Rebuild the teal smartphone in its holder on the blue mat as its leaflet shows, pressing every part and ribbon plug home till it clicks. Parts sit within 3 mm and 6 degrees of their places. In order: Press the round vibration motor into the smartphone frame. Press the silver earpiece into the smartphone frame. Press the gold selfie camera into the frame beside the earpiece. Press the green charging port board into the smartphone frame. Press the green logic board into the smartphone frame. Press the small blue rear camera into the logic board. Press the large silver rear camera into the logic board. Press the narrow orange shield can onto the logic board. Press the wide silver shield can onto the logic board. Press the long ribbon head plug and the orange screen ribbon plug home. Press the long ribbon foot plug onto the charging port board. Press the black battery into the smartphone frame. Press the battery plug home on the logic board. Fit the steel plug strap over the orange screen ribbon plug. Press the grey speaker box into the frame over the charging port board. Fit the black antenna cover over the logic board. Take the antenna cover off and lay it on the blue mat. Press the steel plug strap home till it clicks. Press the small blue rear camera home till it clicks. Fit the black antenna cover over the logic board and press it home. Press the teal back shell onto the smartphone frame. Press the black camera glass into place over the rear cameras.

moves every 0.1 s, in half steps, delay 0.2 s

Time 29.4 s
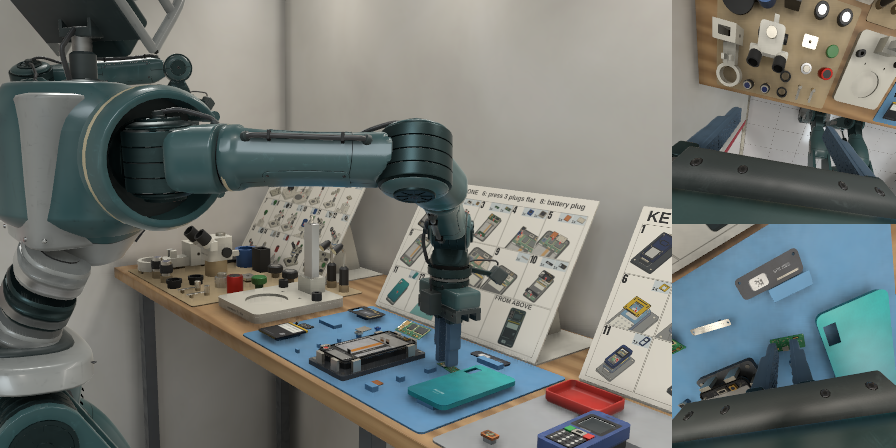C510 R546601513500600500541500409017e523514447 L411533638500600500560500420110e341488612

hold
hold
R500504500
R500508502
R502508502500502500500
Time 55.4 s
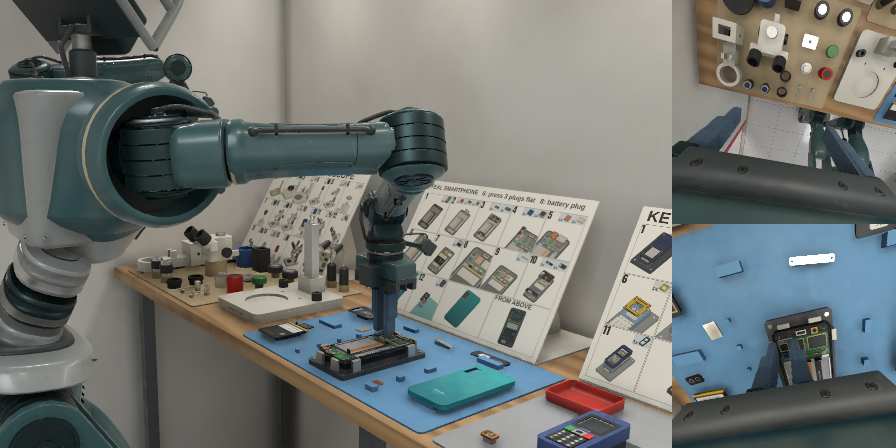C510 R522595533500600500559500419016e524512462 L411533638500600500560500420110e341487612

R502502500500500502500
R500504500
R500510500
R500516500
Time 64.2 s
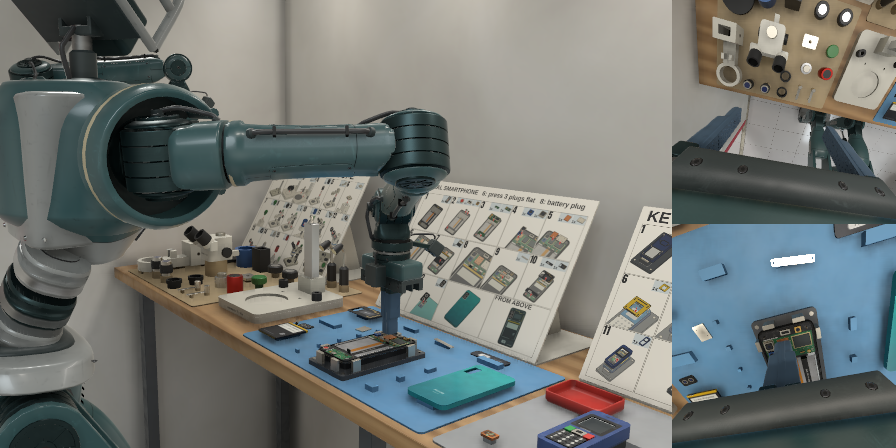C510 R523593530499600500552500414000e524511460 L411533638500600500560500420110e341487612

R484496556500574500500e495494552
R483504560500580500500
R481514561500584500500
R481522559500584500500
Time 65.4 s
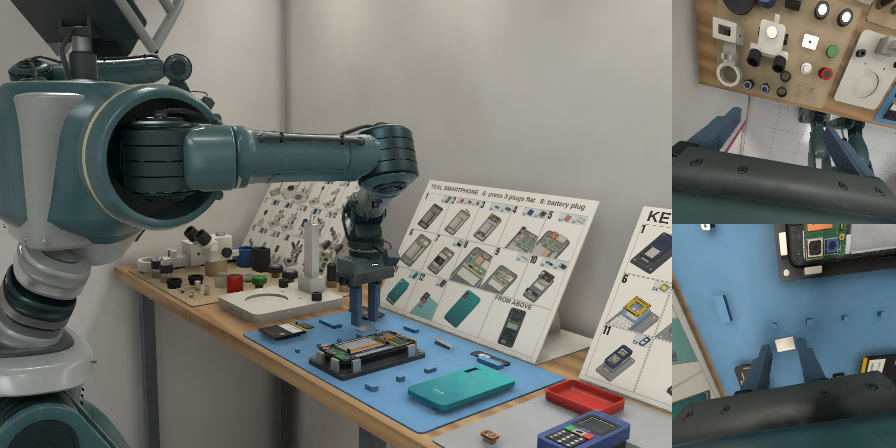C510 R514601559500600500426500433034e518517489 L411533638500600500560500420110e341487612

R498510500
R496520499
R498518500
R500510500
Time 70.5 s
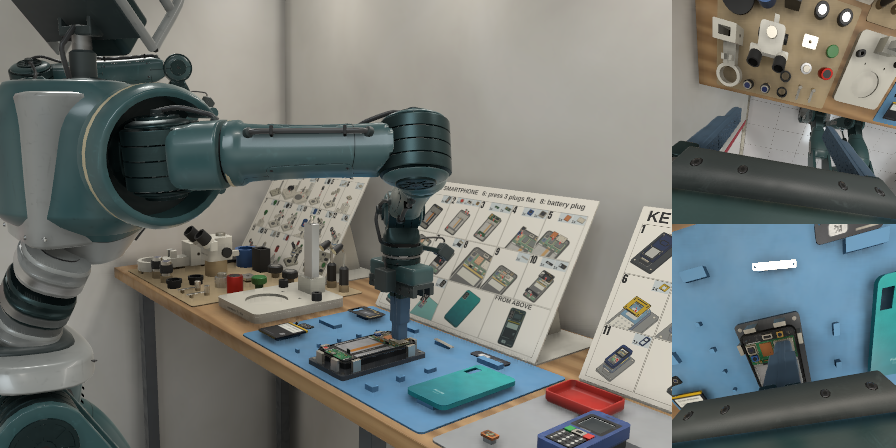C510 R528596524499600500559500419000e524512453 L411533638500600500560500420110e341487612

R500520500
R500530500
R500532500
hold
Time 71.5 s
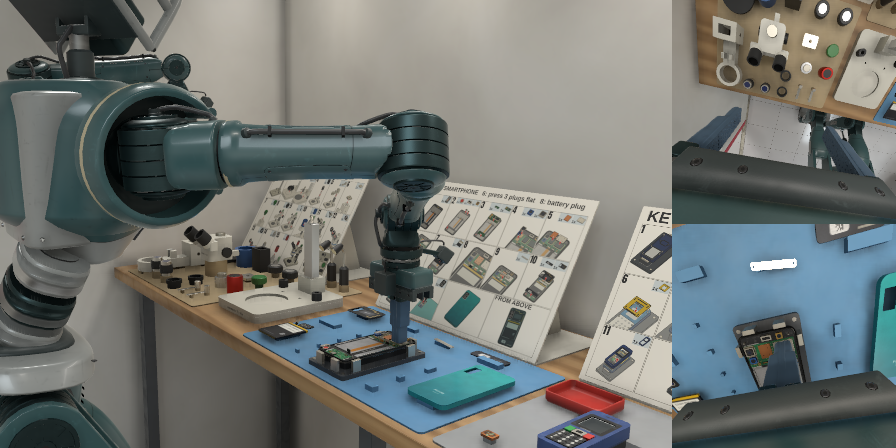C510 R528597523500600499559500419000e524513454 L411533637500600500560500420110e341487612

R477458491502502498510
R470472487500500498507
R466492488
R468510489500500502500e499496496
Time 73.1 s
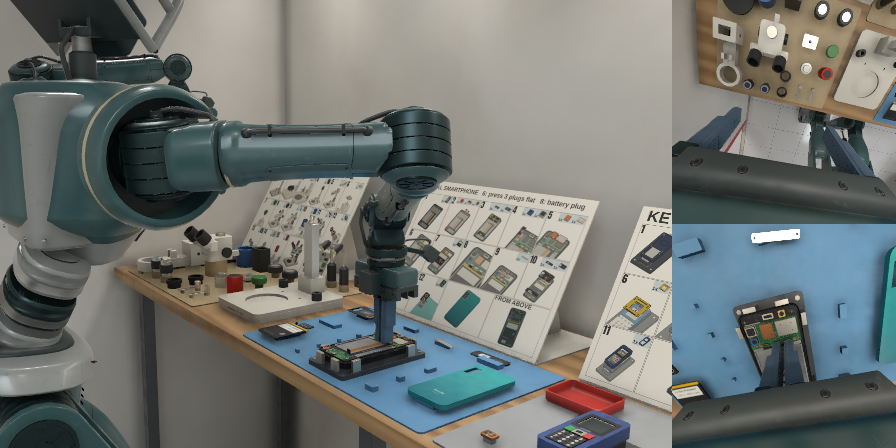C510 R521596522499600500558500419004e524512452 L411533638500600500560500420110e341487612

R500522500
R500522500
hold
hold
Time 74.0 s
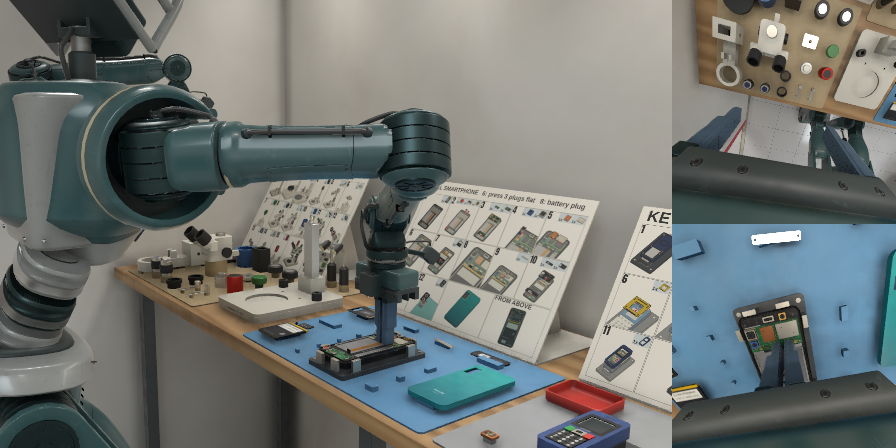C510 R522597522499600499558500419004e524512452 L412533638500600500560500420110e341488612

R461496465
R456502458e494494462
R459504460e494494470
R466504470
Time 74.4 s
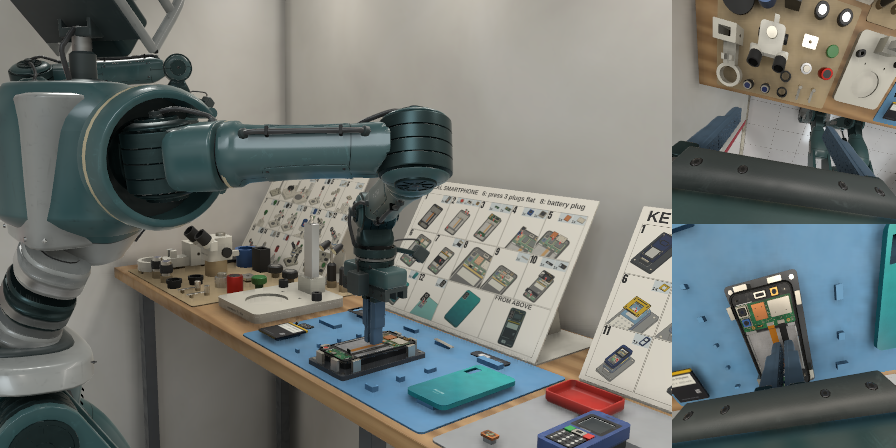C510 R514596515500600500558500419004e523511445 L411533638500600500560500420110e341488612

R474504478500500500500
R481502484
R486500489
R486502491
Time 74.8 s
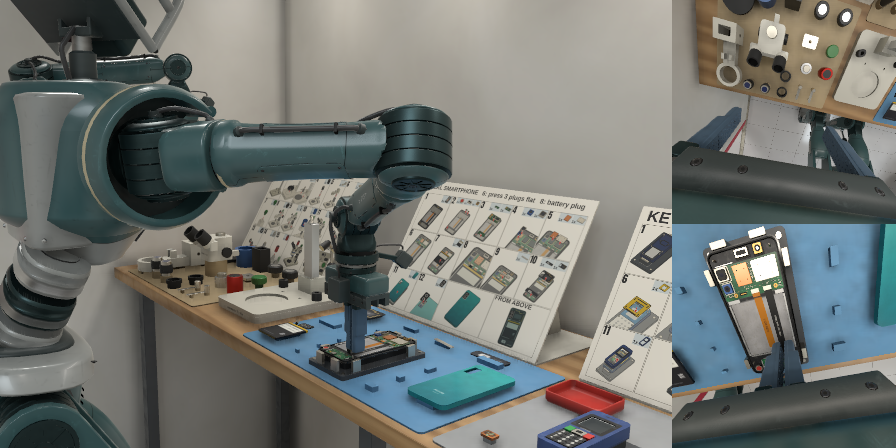C510 R508596509500600500558500419004e522511441 L411533638500600500560500420110e341487612

R491504494
R497506497
R500514500
R500518500
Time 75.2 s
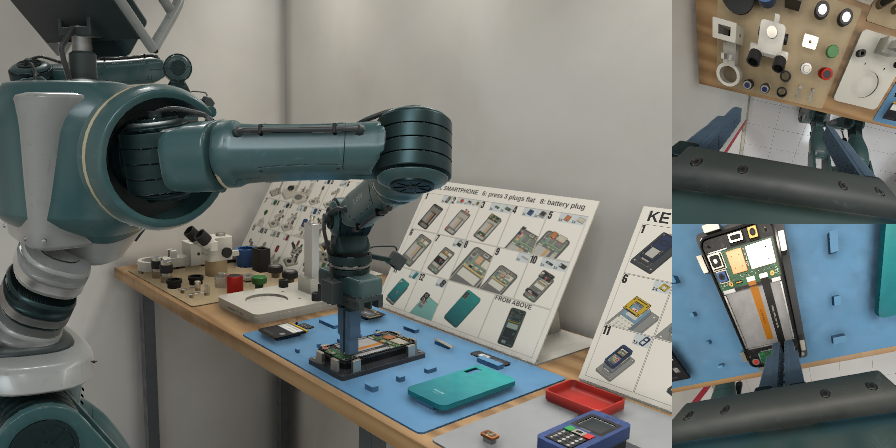C510 R506597508500600500558500419004e522511440 L411533638500600500560500420110e341487612

R500518500
hold
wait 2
R500498500
R497480503
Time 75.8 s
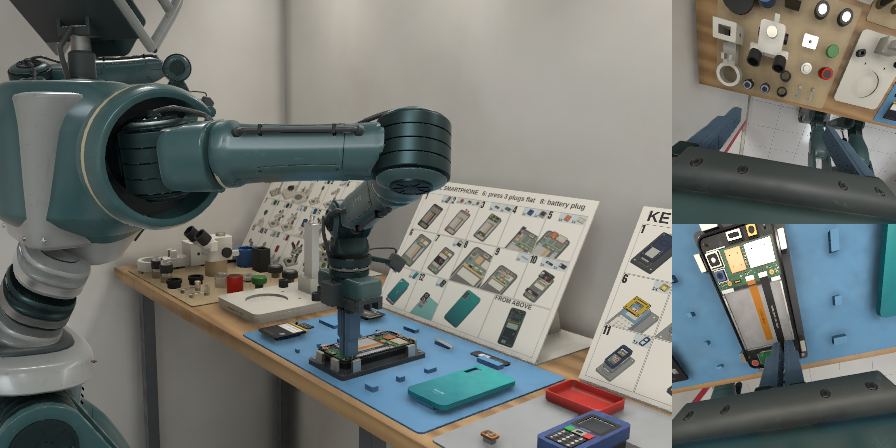C510 R506597508500600500558500419004e522512440 L411533637500600500560500420110e341487612

R487468522
R472470543500500498540
R457484566500500500540e513484583
R445498584500500500540
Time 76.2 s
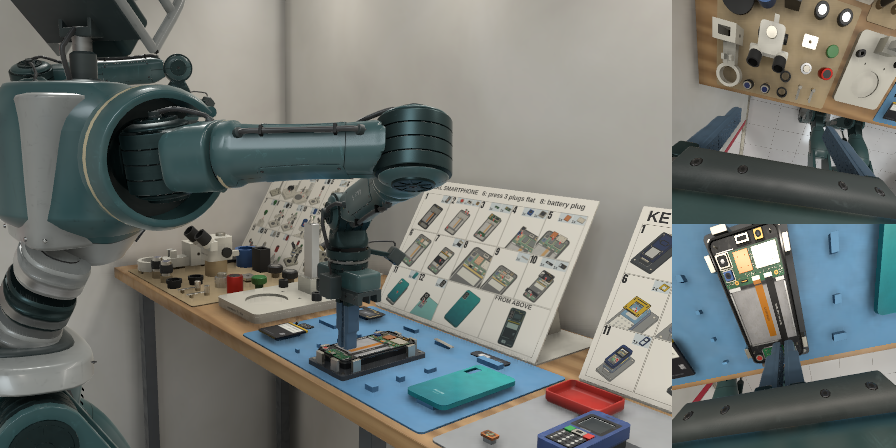C510 R504593511500600500558500419005e523510445 L411533637500600500560500420110e341487612

R434512596500500500540
R431520600500500500540
R436522597500500500534
R440524589
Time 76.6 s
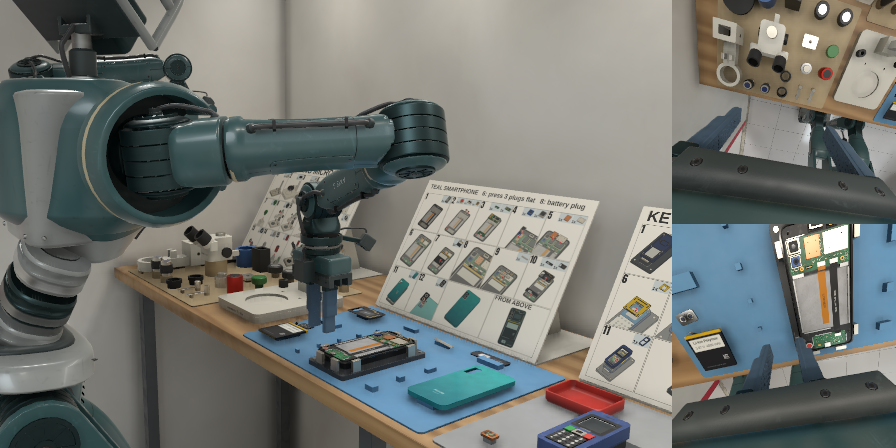C510 R492593527500600499558499419036e524510464 L411533638500600500560500420110e341487612

R451524573
R466520554
R481510529
hold
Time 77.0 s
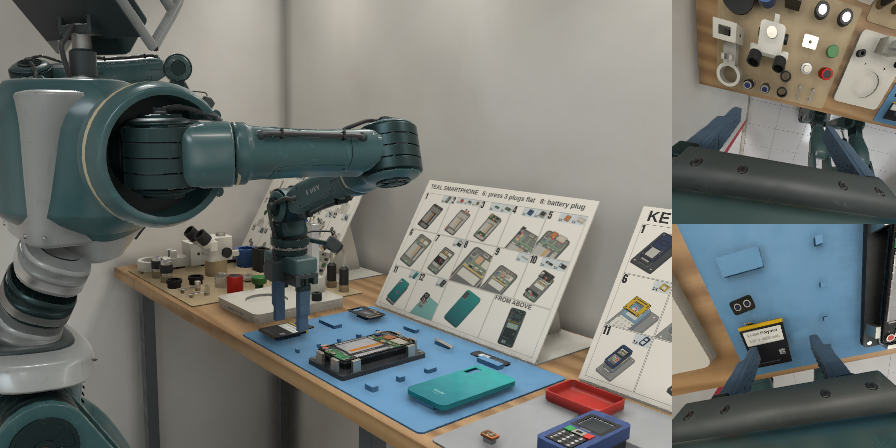C510 R478598548500600499558499419070e517517490 L411533638500600500560500420110e341487612

R502500500
hold
hold
hold
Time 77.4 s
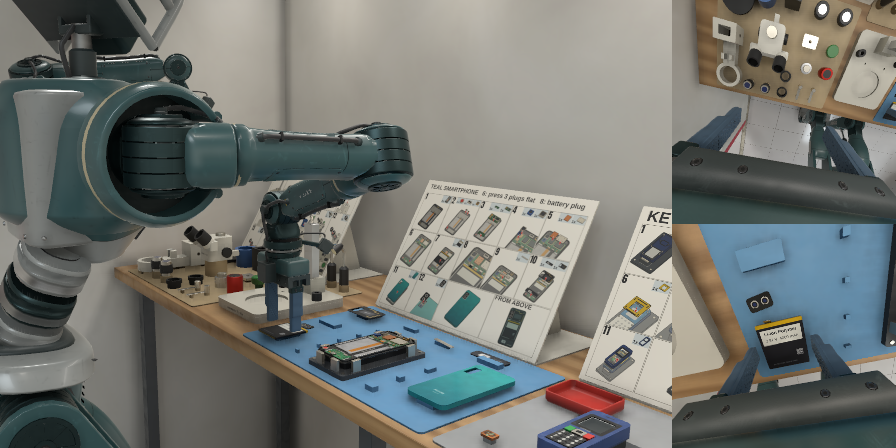C510 R476599550500600499558499419070e516517492 L411533638500600500560500420110e341487612

R498508500
R498514500
R500514500e496502507
R500510500
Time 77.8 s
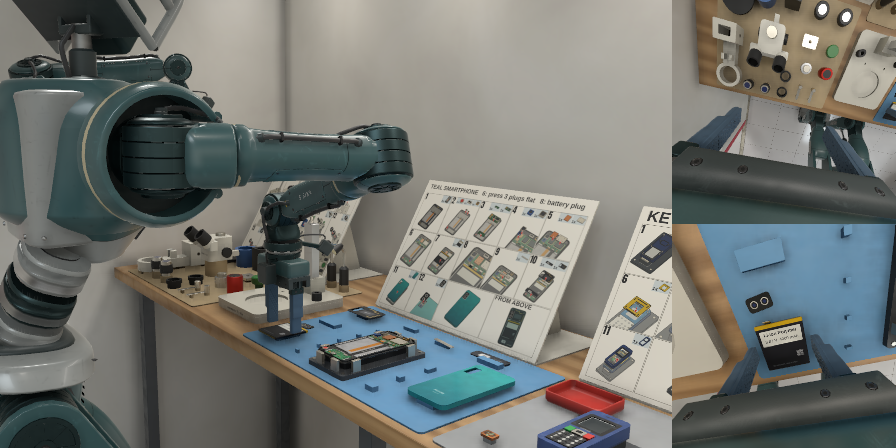C510 R476601550500600499558499419070e516518492 L411533638500600500560500420110e341487612

R500506500
R500502500
hold
R500500500500500500489
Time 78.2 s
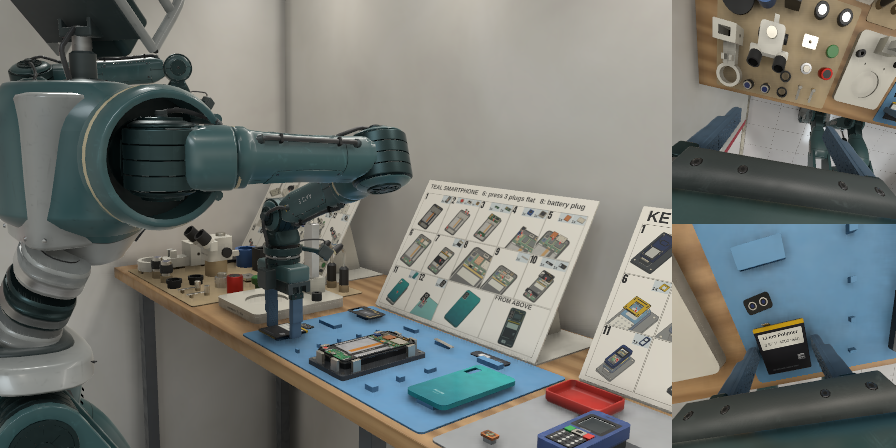C510 R476602550500600499558499419070e516518492 L411533638500600500560500420110e341487612

hold
hold
hold
hold
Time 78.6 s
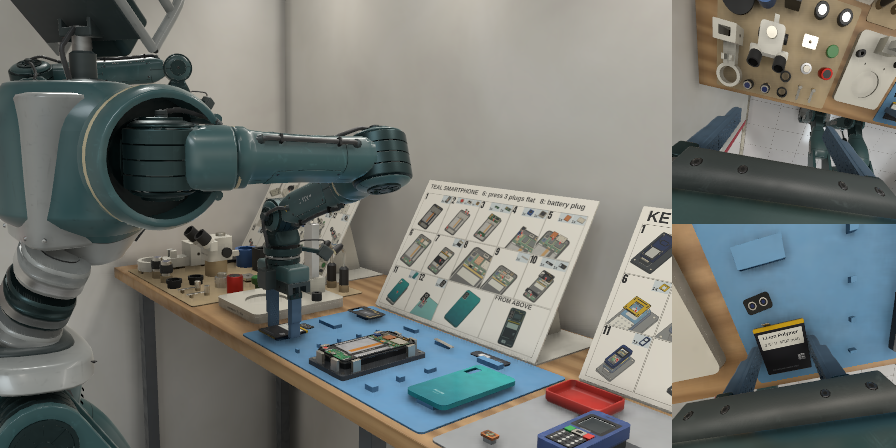C510 R476602550500600499558499419062e516518492 L411533638500600500560500420110e341487612

R500500500500500500497
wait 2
R505488495
R513478488
R530474474
R551474454
R572476434
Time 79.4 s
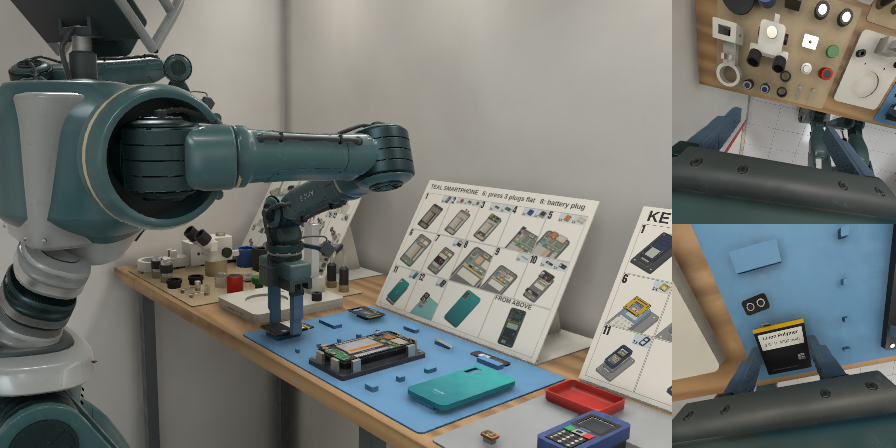C510 R478599548500600499558499419062e518515488 L411533638500600500560500420110e341487612

R585478420
R590482417
R589490419500500500500e507482391
R577496429
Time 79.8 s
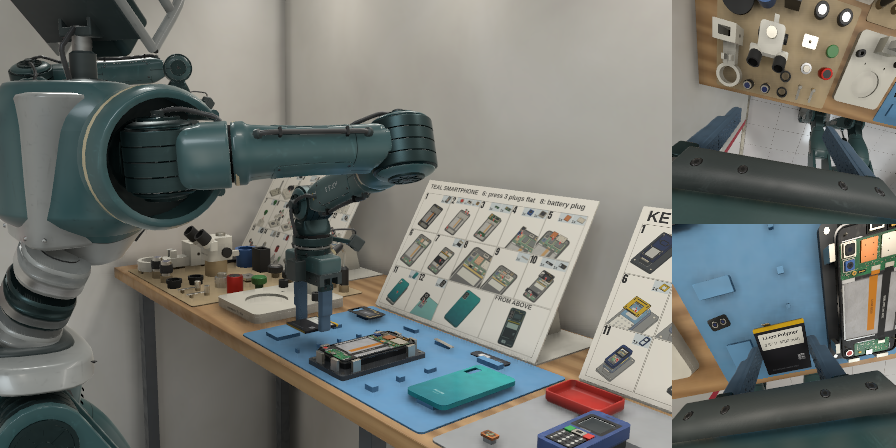C510 R495594533500600500558500419062e524511465 L411533638500600500560500420110e341487612

R559500445
R538504467
R520508484
R508514493
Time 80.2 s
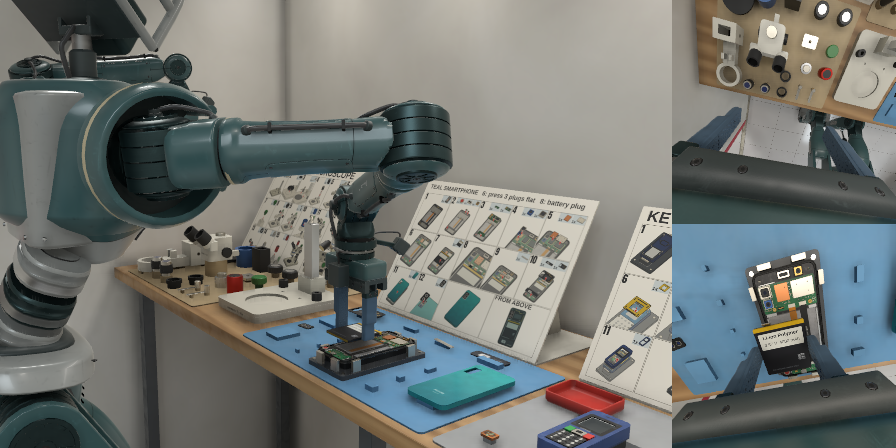C510 R511593519500600500558500419062e523510449 L411533638500600500560500420110e341487612

R500516498
R498512502
R500510502
hold
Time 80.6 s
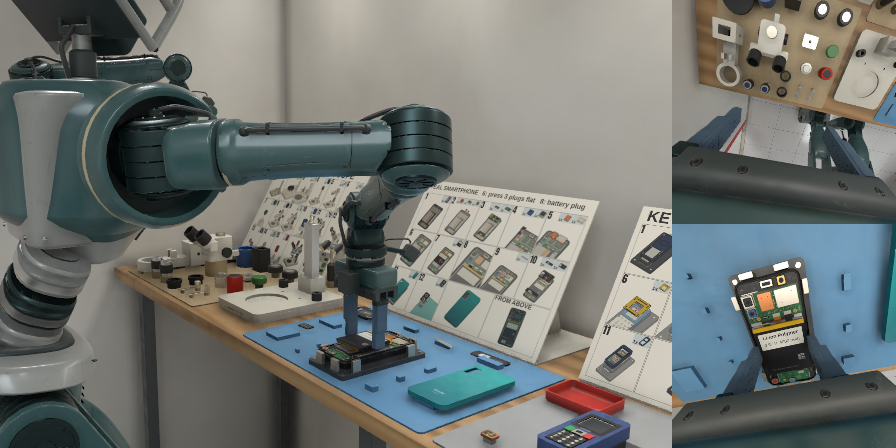C510 R512596518500600500558500419062e524511449 L411533638500600500560500420110e341487612

R500502500
hold
hold
R500500500500500500505
hold
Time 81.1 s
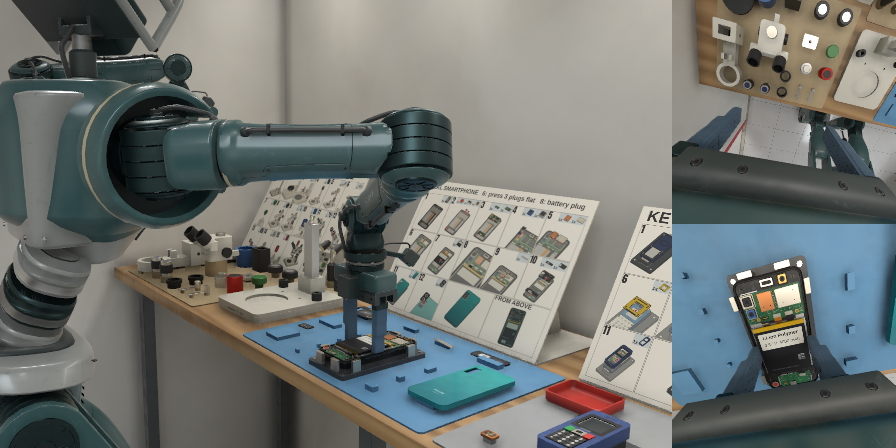C510 R512597518500600500558500419062e524512449 L411533638500600500560500420110e341487612

hold
hold
R500496500
R500490500
R500490500
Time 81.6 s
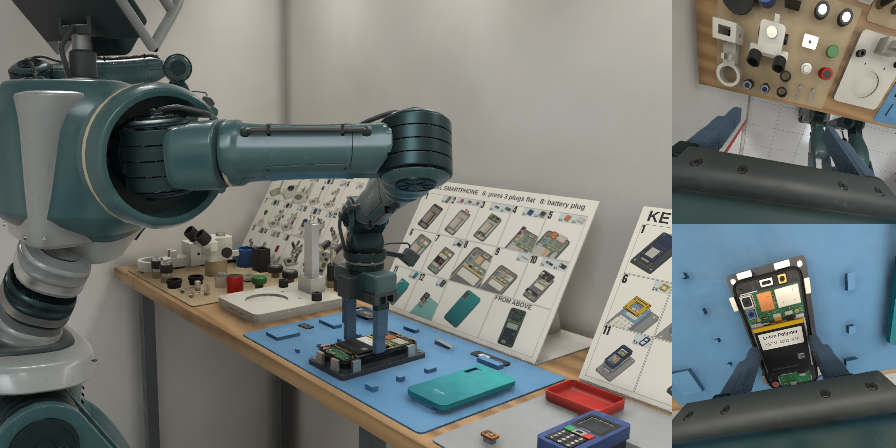C510 R512597518500600500558500419067e524512449 L411533638500600500560500420110e341487612

R500494500
R498496500500500500466
hold
R500500500
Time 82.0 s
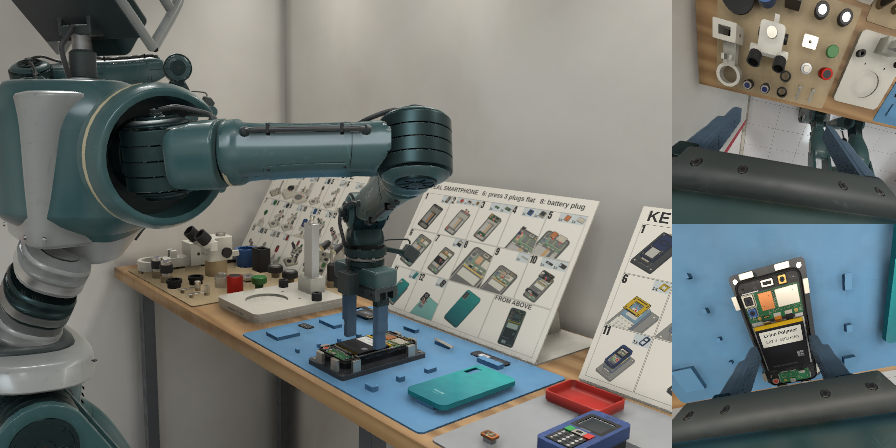C510 R513595518500600500558500419067e523511448 L411533638500600500560500420110e341487612

R500502498
R500504498
R500504500
R500508500
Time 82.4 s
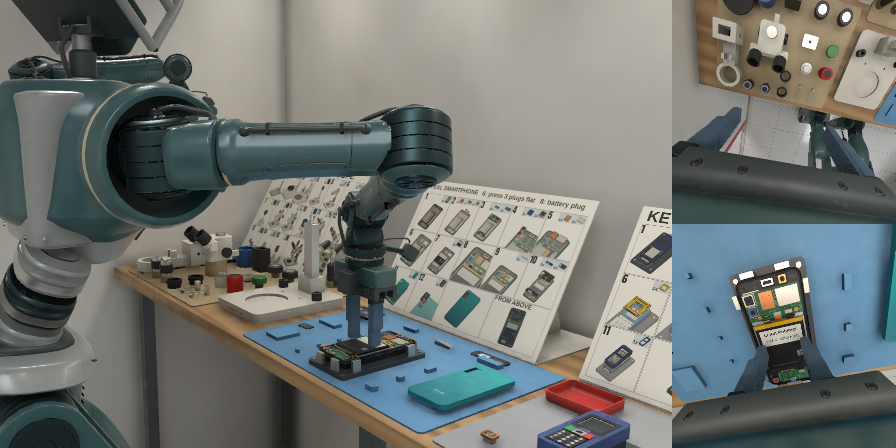C510 R512595518500600500558500419035e523511448 L411533638500600500560500420110e341487612

R500516500
R500520500
R500528500
R500532500
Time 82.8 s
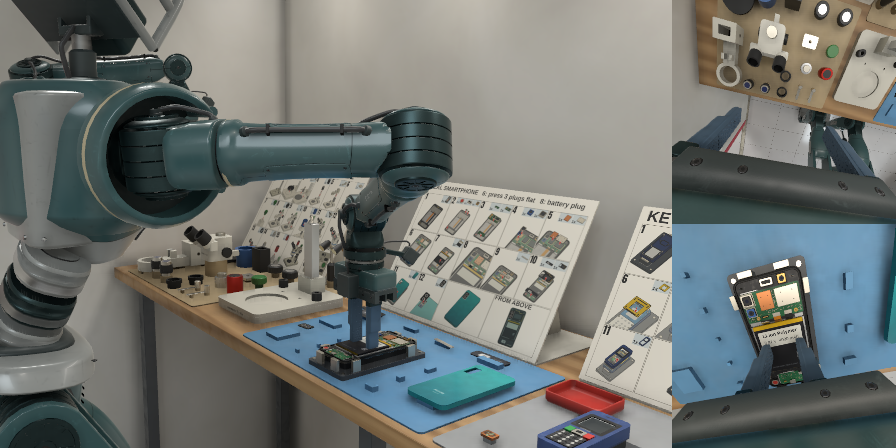C510 R512597518500600500558500419032e524512449 L411533638500600500560500420110e341487612

hold
hold
R500508500
R502484502500500500468
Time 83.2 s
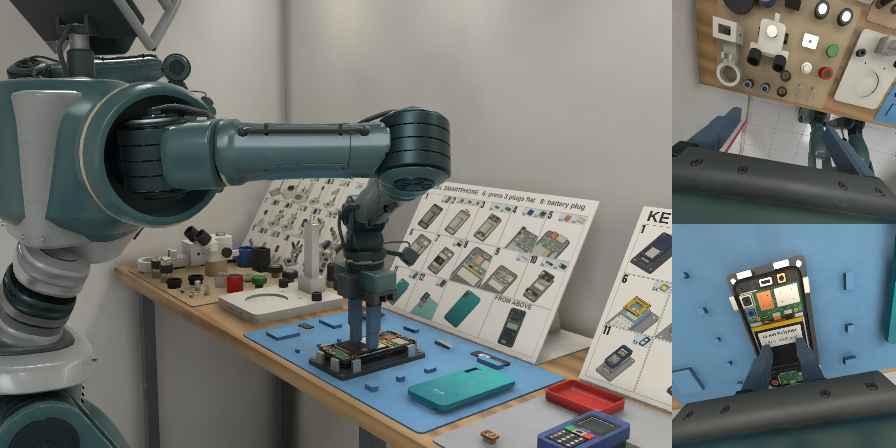C510 R512597518500600500558500419032e524512449 L411533637500600500560500420110e341487612

R506466510506500493500
R512462519512500484500
R517488524514500481500e499486504
R517514524514500483500e501500506
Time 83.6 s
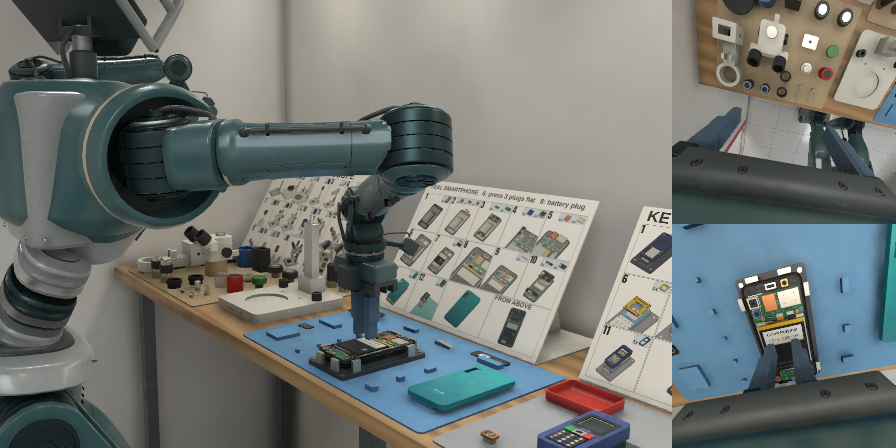C510 R514591520505600504558500419012e523510448 L411533638500600500560500420110e341487612

R517518518508500490500
R515512514
R518508512
R518508512
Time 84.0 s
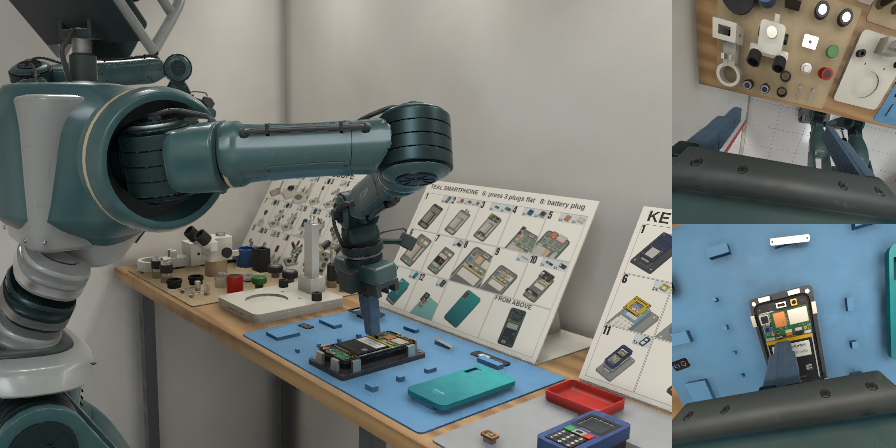C510 R517594524514599510558500419000e523510449 L411533638500600500560500420110e341488612

R516506512
R514504511
R510506508
R507508504
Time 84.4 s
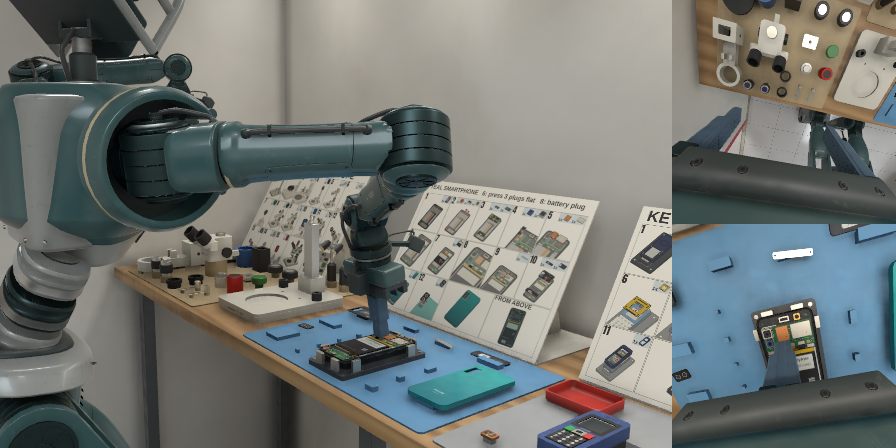C510 R521595527513599510558500419000e524511452 L411533638500600500560500420110e341488612

R504514501
R500518500
R500516500
hold
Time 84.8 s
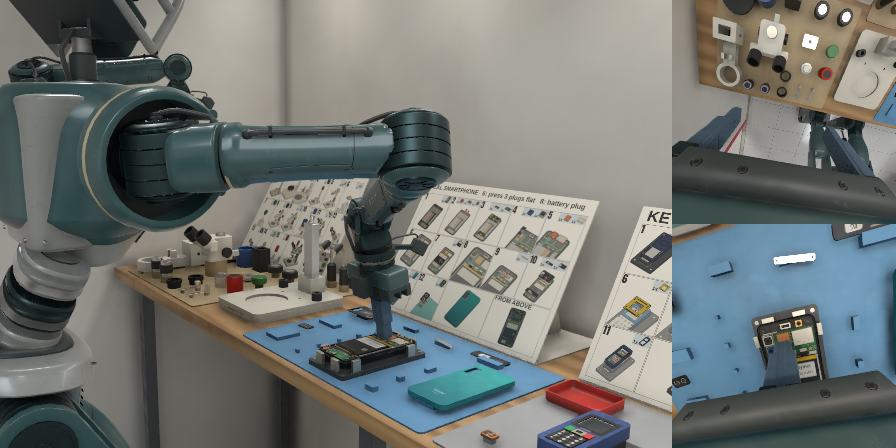C510 R522597527514598511558500419000e524512453 L411533637500600500560500420110e341488612

hold
R500500500
R502486500500502500500
R510474502500518502500
R520470504497538503516
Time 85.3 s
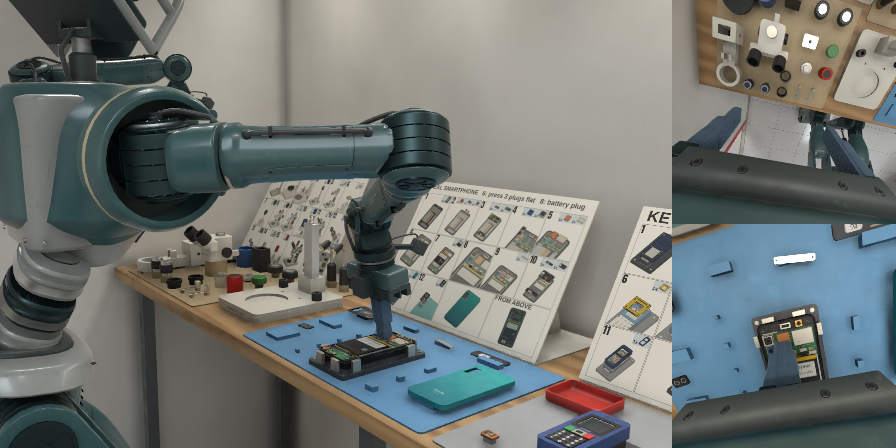C510 R522596528514599510558500419000e524512452 L412533638500600500560500420110e341488612

R533482509497558505500
R542494513498576508500e501496531
R548506513500588508500
R552512513500594508500
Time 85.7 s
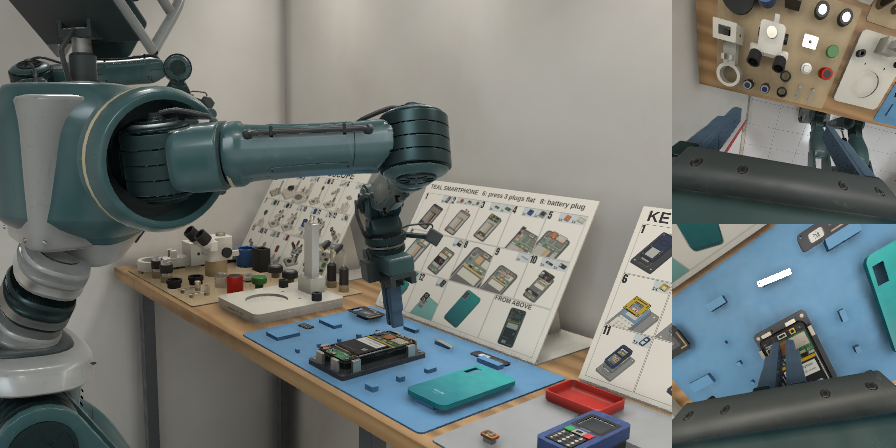C510 R529591530512599503519500402016e524510457 L411533638500600500560500420110e341487612

R552518515502598511500
R552522515504598509500
R550524513505592507500
R545524512505580505500
